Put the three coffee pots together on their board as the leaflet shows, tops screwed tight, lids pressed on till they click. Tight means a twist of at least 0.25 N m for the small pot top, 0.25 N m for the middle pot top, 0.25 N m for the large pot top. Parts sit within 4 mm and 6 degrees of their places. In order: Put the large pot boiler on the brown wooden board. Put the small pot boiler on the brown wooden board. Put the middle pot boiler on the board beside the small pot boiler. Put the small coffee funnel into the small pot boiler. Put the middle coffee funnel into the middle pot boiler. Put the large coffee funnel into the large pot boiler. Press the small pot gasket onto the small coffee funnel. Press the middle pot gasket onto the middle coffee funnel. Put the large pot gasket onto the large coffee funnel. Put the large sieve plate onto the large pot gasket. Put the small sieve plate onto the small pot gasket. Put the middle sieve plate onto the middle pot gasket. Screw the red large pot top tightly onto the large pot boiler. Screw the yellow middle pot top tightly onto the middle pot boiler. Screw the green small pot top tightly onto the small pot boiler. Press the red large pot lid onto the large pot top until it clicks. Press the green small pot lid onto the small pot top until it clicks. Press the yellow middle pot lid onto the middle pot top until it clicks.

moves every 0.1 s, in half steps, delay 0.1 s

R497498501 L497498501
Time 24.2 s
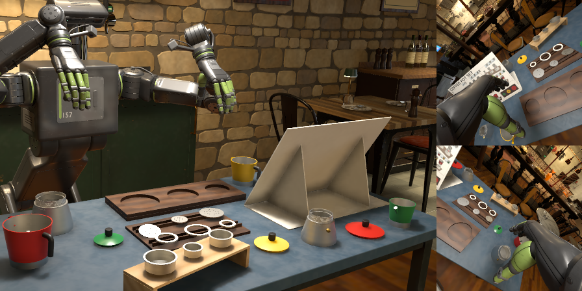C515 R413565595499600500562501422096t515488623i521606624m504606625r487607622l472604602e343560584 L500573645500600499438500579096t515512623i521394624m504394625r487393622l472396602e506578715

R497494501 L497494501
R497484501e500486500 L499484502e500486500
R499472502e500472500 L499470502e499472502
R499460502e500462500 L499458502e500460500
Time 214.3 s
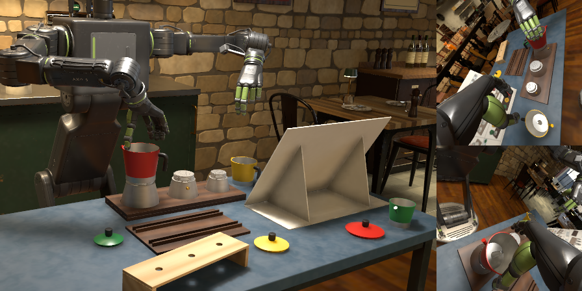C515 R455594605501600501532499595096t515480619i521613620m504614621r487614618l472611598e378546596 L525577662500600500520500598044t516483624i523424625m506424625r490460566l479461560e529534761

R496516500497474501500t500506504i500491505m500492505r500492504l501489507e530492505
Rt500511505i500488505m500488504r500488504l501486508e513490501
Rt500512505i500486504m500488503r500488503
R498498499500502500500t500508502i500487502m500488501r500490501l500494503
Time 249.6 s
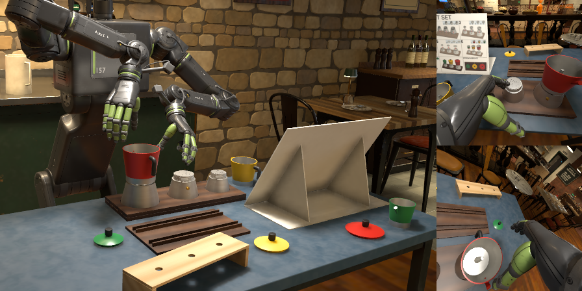C515 R445585597500600501505501400096t515480619i521613620m504614621r487614618l472610599e372509599 L477612644463584461427500568096t515511623i524395625m506394626r490460566l479461560e520578747

R468484479500428500500 L582492537514570480500
R471486482500434500500 L577494534510564480500e530410533
R472486483500436500500 L571496532508560480500
R474486483500438500500 L569496531505558481500
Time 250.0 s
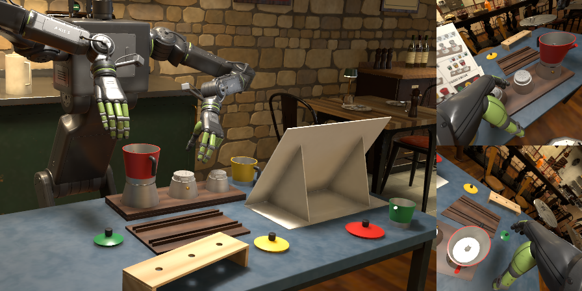C515 R439582593500600500550500414096t515480619i521613620m504614621r487614618l472610599e354512599 L492611652463592486465500594096t515511623i524395625m506394626r490460566l479461560e526562755

R475486482500438500500 L565498532504560480500
R472488483500438500500 L564496534500562478500
R471488482500436500500e451516515 L565496536496562477500
R472486483498436499500 L567498537494564478500
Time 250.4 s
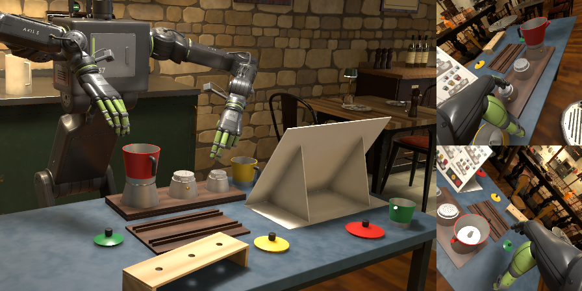C515 R433580588500600501587501451096t515480619i521613620m504614621r487614618l472610599e335518603 L510611660479598503514500599096t515511623i524395625m506394626r490460566l479461560e528554758

R474486483498438499500 L570500540492568477500
R478490485500446500500 L566502539491564479500
R485492490500462500500 L552508531491550484500
R491494496500478500500 L535510520493534491500
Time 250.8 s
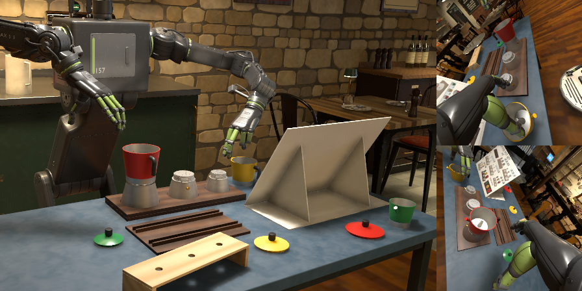C515 R428577584500600500600500491096t515480619i521613620m504614621r487614618l472610599e331522604 L526612668496600502557500582096t515511623i524395625m506394626r490460566l479461560e528554758

L517510511496518494500
L504506506
hold
L499500502
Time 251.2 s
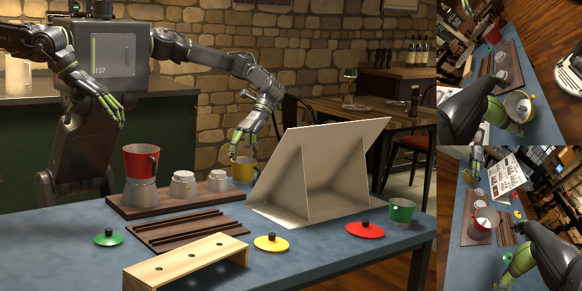C515 R428577584500600500600500498096t515480619i521613620m504614621r487614618l472610599e331522604 L529614670500600500566500575096t515511623i524395625m506394626r490460566l479461560e528555758

hold
hold
hold
L497504501
L499512502
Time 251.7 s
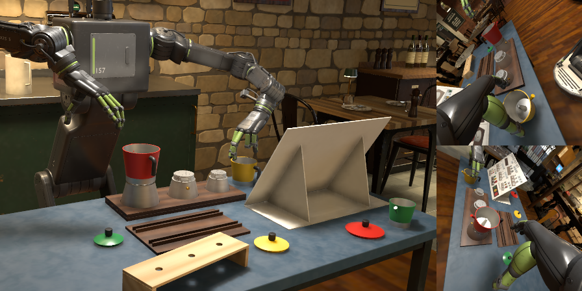C515 R428577584500600500600500497096t515480619i521613620m504614621r487614618l472610599e331522604 L529614670500600500566500575096t515511623i524395625m506394626r490460566l479461560e528555758

L500526500
L500534500
L500530500
L500518500t500491501i500507501m500505500
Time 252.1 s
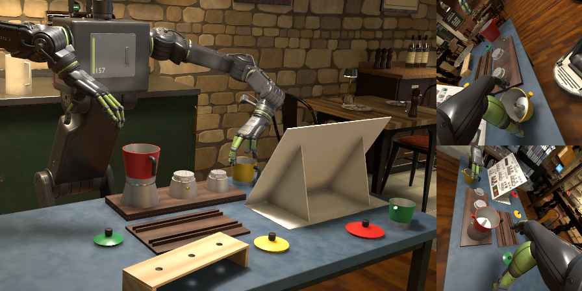C515 R428577584500600500600500497096t515480619i521613620m504614621r487614618l472610599e331522604 L529620670500600500566500575096t515511623i524395625m506394626r490460566l479461560e527557757

L499508502498502499500t500485501i500514501m500511500
L499500502i500513501m500511500
L499496502500502500500i500511500m500511500
L500496500500504500500t500499500i499500500m500501500
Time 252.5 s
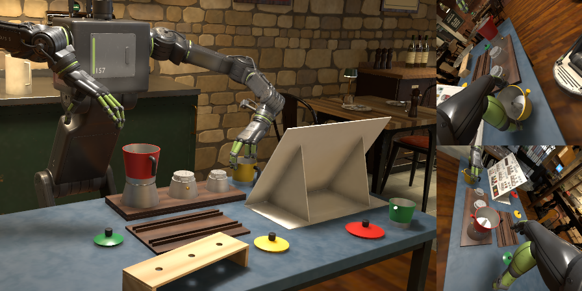C515 R428577584500600500600500497096t515480619i521613620m504614621r487614618l472610599e331522604 L530623670500600500567500574079t515500624i524406625m506405626r490460566l479461560e527558756

Lt501487501i499505501m500503500r500500498l500499499
Lt501473500i499510501m500508500r500500497l500500497
L497498501t502465498i499517501m500514499l501500497
Li499518500r500500497l501500497
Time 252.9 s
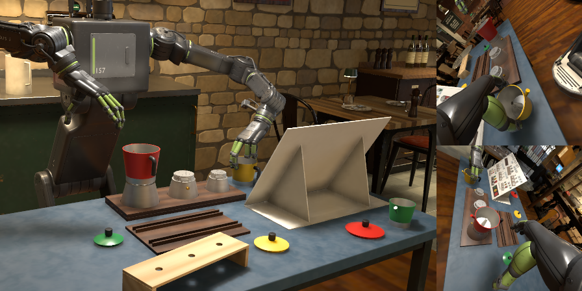C515 R428577584500600500600500497096t515480619i521613620m504614621r487614618l472610599e331522604 L530623670500600500568500573076t515497625i524406626m506406626r490460564l479461558e527558756

Lt502468496i499520500m500516498r500500497l501499497
hold
Li498519500r500500497l500500498
L497496501t502467497r500499497l500500498
hold
Lr500499497l500499498
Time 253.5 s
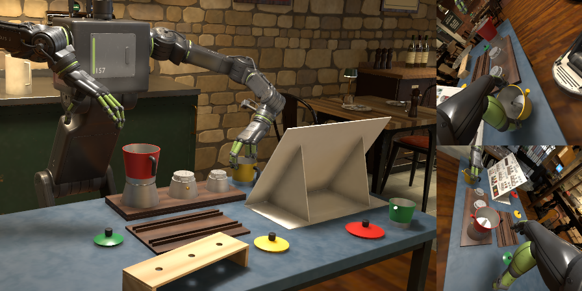C515 R428577584500600500600500497096t515480619i521613620m504614621r487614618l472610599e331522604 L530623670500600500568500573075t515497624i524407625m506407625r490460560l479460554e527558756

hold
hold
L497492501r500499499l500499499
L496484500500498500500
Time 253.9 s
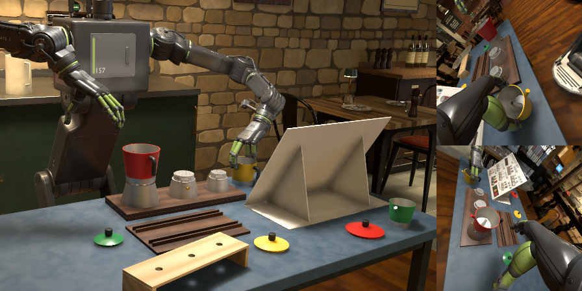C515 R428577584500600500600500497096t515480619i521613620m504614621r487614618l472610599e331522604 L530622670500600500568500573075t515497624i524407625m506407625r490459557l478459552e527558756

L490468494500494500500e504484500
L481454482500488500500r500499499
L466440467500478500500
L452430453500470500500
